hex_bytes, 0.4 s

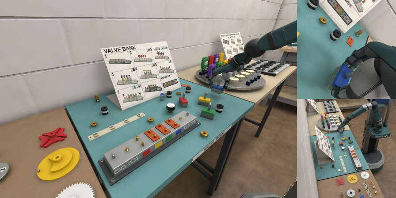R 364 303 688, 7 100 5, -63 0 78, 47, tips 15 14 124, 21 76 126, 4 76 125. Base. Camera 360, -1 47 88, 100 2 0

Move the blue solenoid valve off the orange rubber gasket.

807806851800800800A98800800800800800800800800800800800800
